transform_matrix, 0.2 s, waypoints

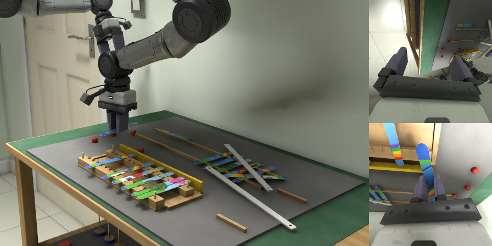R 107 -94 93, 0 0 -100, -52 85 0, 17. L 223 330 236, 10 -39 -92, 22 -89 40, 94. Base. Camera -268 -1322 492, 41 87 -29, 91 -42 1
right matrix: -0.851 -0.525 0.003 0.107 -0.525 0.851 -0.001 -0.094 -0.002 -0.003 -1.000 0.093; gripper: 0.017
left matrix: 0.970 0.222 0.103 0.223 0.244 -0.890 -0.385 0.330 0.006 0.399 -0.917 0.236; gripper: 0.094
base: 0.000 0.000 0.000

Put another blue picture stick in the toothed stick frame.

right matrix: -0.926 -0.377 0.003 0.067 -0.377 0.926 -0.002 -0.128 -0.002 -0.003 -1.000 0.090; gripper: 0.014
left matrix: 0.970 0.222 0.103 0.223 0.244 -0.890 -0.384 0.330 0.007 0.398 -0.917 0.235
